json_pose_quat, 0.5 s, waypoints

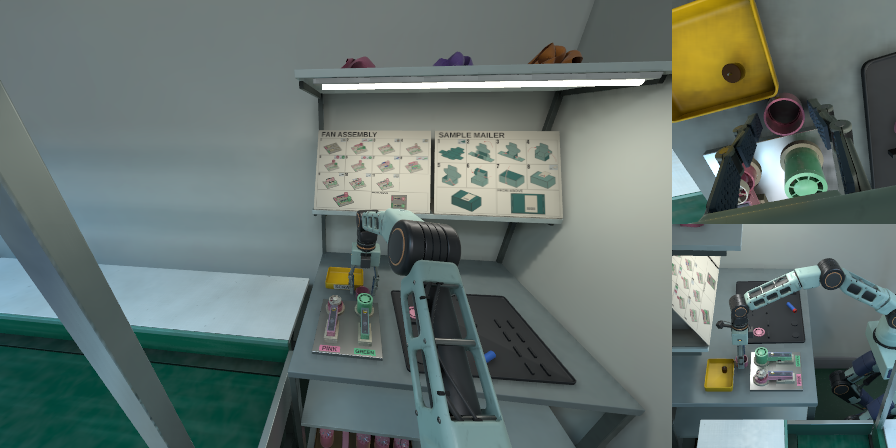R 667 14 39, 0 1 -100, -13 -99 -1, 66. Camera 12 132 605, 91 -3 -42, -3 -100 0
{"arm": {"position": [0.667, 0.014, 0.039], "rotation": [0.005, -0.998, 0.067, 0.000], "gripper": 0.066}}

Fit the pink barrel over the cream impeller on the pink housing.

{"arm": {"position": [0.667, 0.013, 0.037], "rotation": [0.005, -0.997, 0.071, -0.001], "gripper": 0.040}}
